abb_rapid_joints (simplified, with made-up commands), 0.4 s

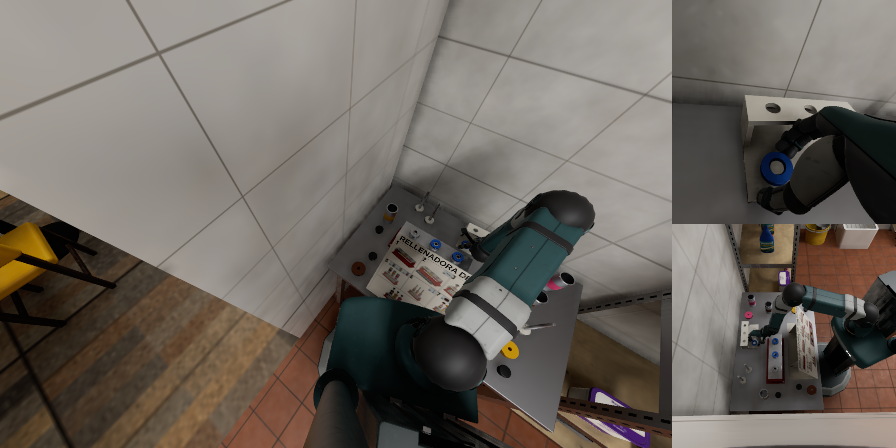R joints 32 70 100 -29 34, 558 -275 26, 29 22 -93, 51 -86 -4, 49, tips 15 15 124, 24 79 126, 7 79 125. Torso joints 755. Base. Camera 5 189 931, 49 12 -86, 24 -97 0
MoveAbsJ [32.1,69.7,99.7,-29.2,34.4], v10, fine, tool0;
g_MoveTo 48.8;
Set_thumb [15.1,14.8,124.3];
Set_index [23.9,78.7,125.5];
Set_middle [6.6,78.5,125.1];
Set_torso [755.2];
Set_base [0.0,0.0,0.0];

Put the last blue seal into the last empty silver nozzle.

g_MoveTo 32.7;
Set_thumb [15.1,22.9,124.4];
Set_index [23.9,70.1,125.6];
Set_middle [6.6,69.7,125.1];
Set_base [0.1,0.0,0.0];
